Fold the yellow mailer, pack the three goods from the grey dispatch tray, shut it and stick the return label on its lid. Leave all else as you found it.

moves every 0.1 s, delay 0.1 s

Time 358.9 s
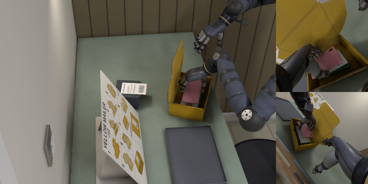C541 R587762634485598491413482454096t515488623i521606624m504607625r487607622l472605602e662736713 L565784587499600500596501472067t515494625i521412626m504412625r487418622l473415609e606747501

L500519500
L500514500
L501507500
hold
hold
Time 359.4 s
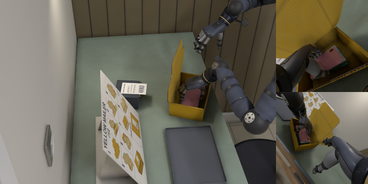C541 R587762634485598491413482454096t515488623i521606624m504607625r487607622l472605602e662736713 L565794587499600500596501471065t515493625i521413626m504413625r487417622l473415609e610750501

Lt500483498i500508499m500508499r500502500l500504500
Rt500502501i500499501m500499500r500499500l500499501 Ll500503500
Rt500515501i500486501m500490500r500491500l500493504 L499503499t500492500i500504500m500504500r500501500l500501500
Rt500517501i500484501m500488500r500488500l501491505 L500503499t500500501i500500501m500499500r500499500l500497500
Rm500488500r500488500 Lt500502500i500498500m500498500r500497500
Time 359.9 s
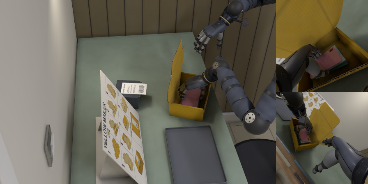C541 R588762634485598492413482454096t515491624i521602625m504604625r487604622l472603603e662736713 L565794587498600501596502471061t515491624i521416625m504414625r487419622l473418610e610750501

Rt500511500i500490500m500488500r500488500l501491504 Lt500502500i500496500m500496500r500495500l500495500
Rt500514500i500488500m500488500r500488500l500491503 Lt500503500i500495500m500495500r500494500l501497500
Rt500514500i500488500m500488500r500488500l500490502 Lt500509500i500488500m500490500r500487500l500493498
Rt500511500i500489500m500488500r500488500l500488501 Lt500514499i500479499m500487500r500486500l500487495
Rt500509500i500490500m500488500r500488500l500488500 Lt500512499i500479497m500490500r500488500l499487495
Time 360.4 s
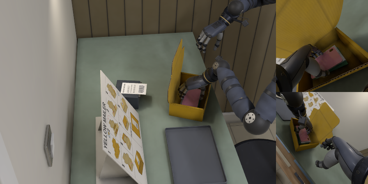C541 R588762634485598492413482454052t515515624i521580625m504584625r487584622l473587609e662736713 L565794587498600501596502471070t515496625i521414626m504408625r487411622l473412609e610750501

Rt500503500i500495500m500489500r500490500l500489500 Li500484496r500492500
Ri500496500m500495500r500495500l500497500
Rt500502500i500498500m500496500r500497500l500496500 Li500501500
Ri500497500m500499500 Li500502501
Rt501513497i500492498m500497499 Li501502501m501500501
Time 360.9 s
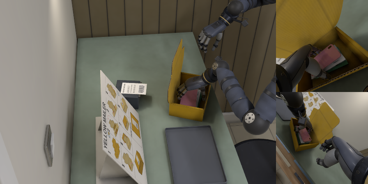C541 R587762634485598491413482454034t515522624i521570625m504571625r487571622l473575609e662736713 L565794587499600500596501472096t515508624i520396625m504398625r487398622l472399604e610750501

Rt500503500i500498500m500499500
R492487495497500502500t500499500i500502500 L500490500e494495499
R479465488490500506500 L500476500i500501500m500501500
R469451483486501508500 L500467496
R467448481485502509500 L500466490501500499500
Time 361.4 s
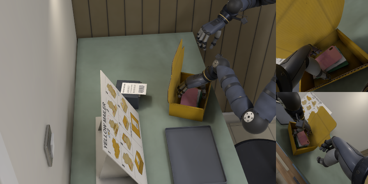C541 R583755631481597485414476455028t515526624i521569625m504569625r487570622l473572609e659736712 L565790587499600500596501472095t515508624i521398626m505398626r487398622l472399604e608748501

R468453479488505509500 L501470480504500496500i500499500
R471462476492510508500 L503475469507500493500
R473474472498518506500 L504483461511502492500
R475484468503525504500 L504490458514505492500
R475490466506530503500 L504498458516509493500e533454444
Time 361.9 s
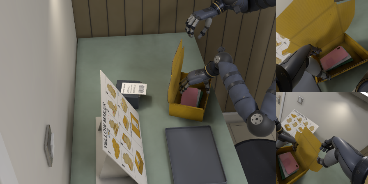C541 R566733619464589474413457474029t515525624i521569625m504569625r487570622l473572609e640741699 L566775575507599510595496470095t515508624i521398625m504398626r487398622l472399604e611738486

R475491466507531503500 L504505460518512494500
R478492469507529503500 L503507465518511494500
R482494474506525503500e466486443 L501507471516509495500
R483495478505521502500 L501507474514508496500
R488496485504515502500 L500505481510506498500
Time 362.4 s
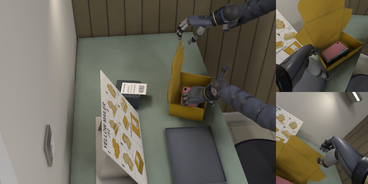C541 R553728604454589504413454515029t515525624i521569625m504569625r487570622l473572609e616740665 L569776557522591536588497452095t515508624i521398626m504398626r487398622l472399604e625716464

R495498492502507501500 L499502491505502499500
hold
hold
hold
hold
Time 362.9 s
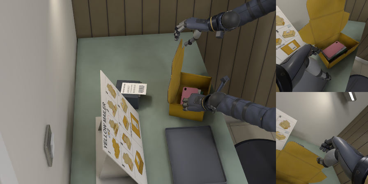C541 R550727600454588513416452525029t515525624i521569625m504569625r487570622l473572609e611737655 L569777552526587543585500448095t515508624i521398626m504398626r487398622l472399604e627712462

hold
R502500500
hold
hold
hold
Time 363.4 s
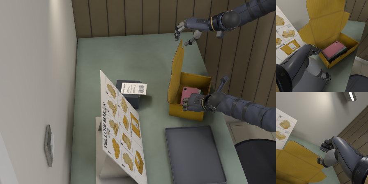C541 R551727600454588513416452525029t515525624i521569625m504569625r487570622l473572609e612737655 L569778552526587543585500448095t515508624i521398626m504398626r487398622l472399604e627712462

hold
hold
Le505509501
Le508515502
Le509516502
Le509517503
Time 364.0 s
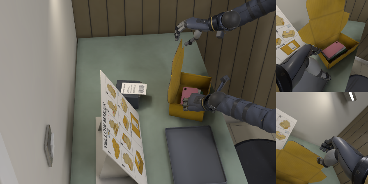C541 R551727600454588513416452525029t515525624i521569625m504569625r487570622l473572609e612737656 L569778552526587543585500448095t515508624i521398626m504398626r487398622l472399604e629715462

Le511521505
Le512523506
Le512525508
Le513528510
Le513528512
